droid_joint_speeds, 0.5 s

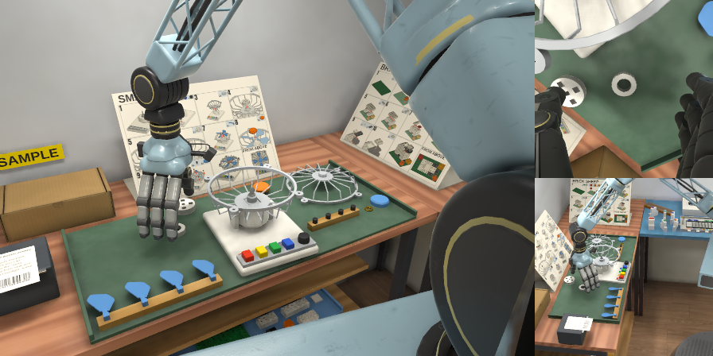R joints 2 53 24 93 -31 40 -114, 763 173 77, 1 -1 -100, -87 49 -1, 152, tips 0 -90 176, 30 88 178, 0 88 178, -30 88 178. Torso joints 571. Camera -49 235 566, 84 -29 -46, -32 -95 1

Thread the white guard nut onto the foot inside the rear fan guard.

[0.08, 0.06, 0.11, 0.00, -0.17, 0.01, -0.47, 0.21, 0.000, 0.027, 0.001, 0.000, -0.035, 0.001, 0.000, -0.035, 0.002, 0.000, -0.035, 0.001, 0.000]
